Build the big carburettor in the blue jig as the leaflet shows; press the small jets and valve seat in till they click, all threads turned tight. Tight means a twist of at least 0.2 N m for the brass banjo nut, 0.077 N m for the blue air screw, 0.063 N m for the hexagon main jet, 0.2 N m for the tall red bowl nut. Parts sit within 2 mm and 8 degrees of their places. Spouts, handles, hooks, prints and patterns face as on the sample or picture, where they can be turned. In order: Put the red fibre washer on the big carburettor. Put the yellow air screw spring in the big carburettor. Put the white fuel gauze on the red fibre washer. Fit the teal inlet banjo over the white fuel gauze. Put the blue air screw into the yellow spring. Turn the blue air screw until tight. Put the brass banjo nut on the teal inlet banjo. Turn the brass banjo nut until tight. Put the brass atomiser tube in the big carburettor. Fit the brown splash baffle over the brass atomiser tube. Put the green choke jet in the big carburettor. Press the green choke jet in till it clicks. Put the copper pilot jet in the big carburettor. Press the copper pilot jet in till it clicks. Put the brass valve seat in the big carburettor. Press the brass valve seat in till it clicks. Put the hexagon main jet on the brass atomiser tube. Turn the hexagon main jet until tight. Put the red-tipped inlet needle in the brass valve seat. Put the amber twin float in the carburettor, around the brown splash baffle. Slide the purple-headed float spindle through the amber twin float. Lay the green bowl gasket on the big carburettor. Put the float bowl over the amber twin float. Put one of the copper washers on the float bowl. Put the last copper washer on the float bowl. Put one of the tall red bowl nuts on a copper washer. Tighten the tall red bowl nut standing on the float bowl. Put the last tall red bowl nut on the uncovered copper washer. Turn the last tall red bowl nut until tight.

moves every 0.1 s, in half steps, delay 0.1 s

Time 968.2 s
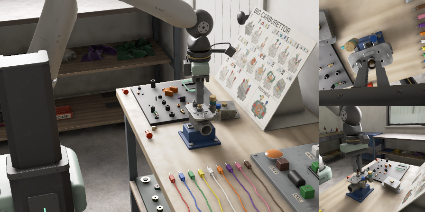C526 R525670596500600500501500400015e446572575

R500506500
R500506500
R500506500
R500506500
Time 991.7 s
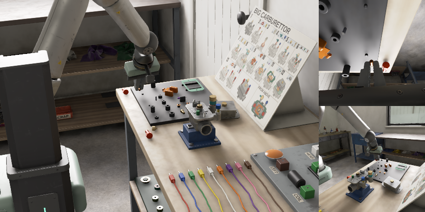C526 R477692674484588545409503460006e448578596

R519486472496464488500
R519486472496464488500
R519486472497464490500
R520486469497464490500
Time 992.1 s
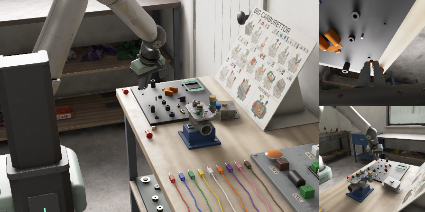C526 R481688668479590537424509436006e448577594

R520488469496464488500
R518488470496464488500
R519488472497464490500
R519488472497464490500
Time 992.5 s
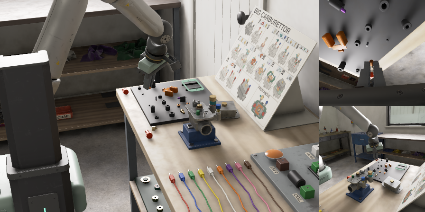C526 R486685661478593529445513417006e448577592

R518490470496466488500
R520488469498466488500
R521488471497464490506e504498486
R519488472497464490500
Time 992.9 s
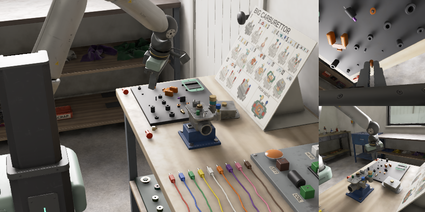C526 R490683654479595521471515406007e448576590

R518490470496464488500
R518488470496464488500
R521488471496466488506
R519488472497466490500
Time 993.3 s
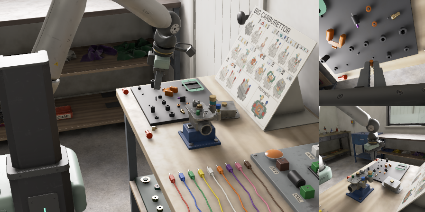C526 R494680648482597513499513401006e448575588

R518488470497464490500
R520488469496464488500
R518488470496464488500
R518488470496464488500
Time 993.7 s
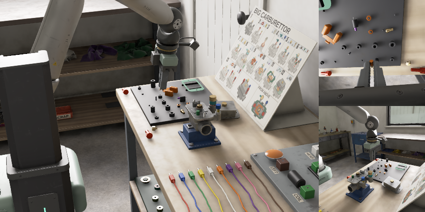C526 R499678641488599507527510404006e447574586

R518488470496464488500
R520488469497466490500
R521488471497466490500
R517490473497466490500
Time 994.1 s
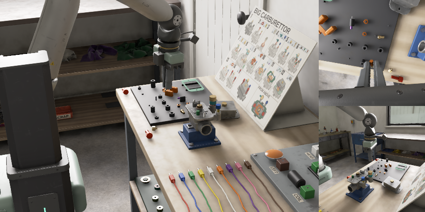C526 R503675635495600502552505415006e444573583

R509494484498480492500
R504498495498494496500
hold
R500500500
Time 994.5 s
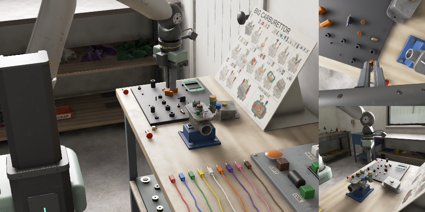C526 R505673631500600500566500425006e442572582

R501500497503498501500
R509496486509488500500
R516490475515476499500
R518486470521472498500
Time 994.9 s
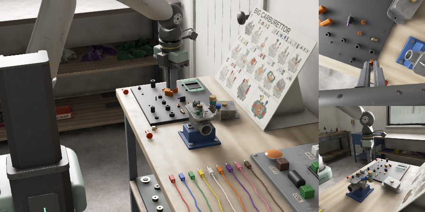C526 R506673630500600503569502427006e442572581

R518488470524470499500
R520488469522470499500
R521488471522470499500
R519488472524470499500e512502467
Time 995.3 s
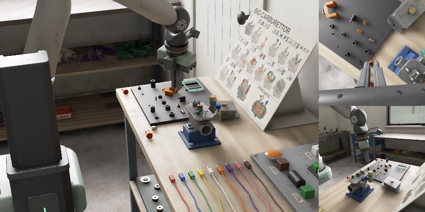C526 R510670623498598519583512445006e440570574

R520488469524470499500
R522488468523470501500
R519488472523470501500
R518488470524470499500
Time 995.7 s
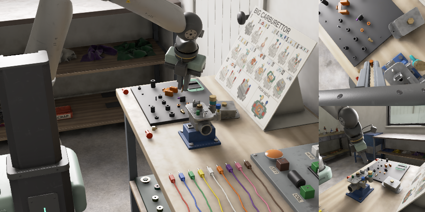C526 R514668616492593535593519469006e444571567

R518488470524470499500
R518490470523470501500
R521490471523472501500
R520488469524472499500
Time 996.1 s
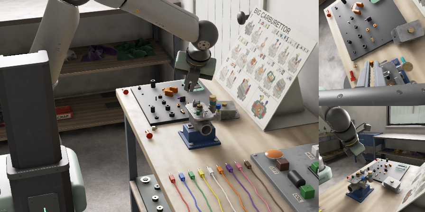C526 R518665610483586549597523494006e450574561

R518488470524470499500
R520490469522470499500
R521492471522470499500
R520494469523472501500
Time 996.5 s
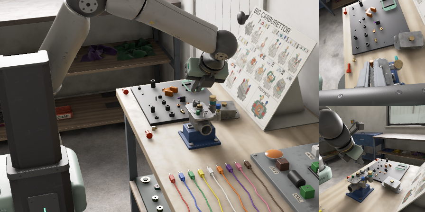C526 R523662603471576558596521520006e459579554

R520498469523472501500
R520504469524470499500
R518512470524470499500
R516520475523472501500
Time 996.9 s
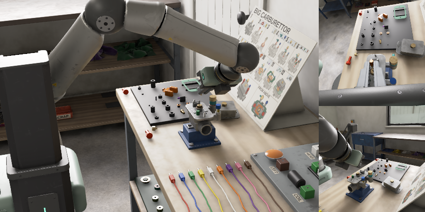C526 R527662596458565563589515544006e469588547

R513528482523472501500
R508532489522472499500
R503532494520474499500
R501528497513482500500
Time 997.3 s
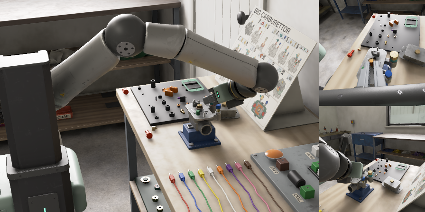C526 R530667592444554563577505564006e480601542

R500522500507490501500
R500512500
hold
hold
